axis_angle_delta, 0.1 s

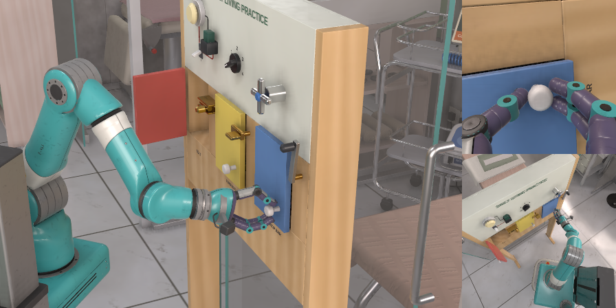R 126 -486 1042, 56 -80 -22, -10 20 -97, 18, tips 0 -17 122, 10 16 123, -10 17 123. Camera -1133 -884 1766, 85 32 -42, 35 -94 0

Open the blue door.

position: 0.0 0.0 0.0; rotation: 0.52 -0.84 -0.11 0.1; gripper: 1.1; thumb: 0.0 0.1 0.0; index: 0.0 -0.6 0.0; middle: 0.0 -0.5 0.0
